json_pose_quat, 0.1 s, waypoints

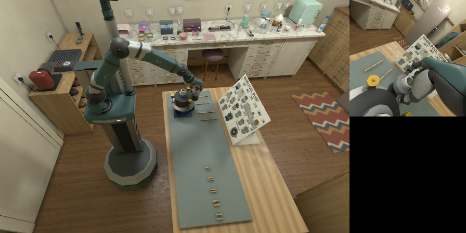R -15 630 1092, 0 0 -100, -10 100 0, 36, tips 7 12 125, 24 82 126, 6 45 69. Base. Camera 852 393 1921, -62 6 -78, 11 99 0
{"arm": {"position": [-0.015, 0.630, 1.092], "rotation": [0.000, -0.048, 0.999, -0.002], "gripper": 0.036, "thumb": [0.007, 0.012, 0.125], "index": [0.024, 0.082, 0.126], "middle": [0.006, 0.045, 0.069]}, "base": [0.000, 0.000, 0.000]}

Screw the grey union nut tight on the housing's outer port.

{"arm": {"gripper": 0.024, "thumb": [-0.008, 0.021, 0.124], "index": [0.037, 0.073, 0.126], "middle": [0.006, 0.045, 0.068]}}
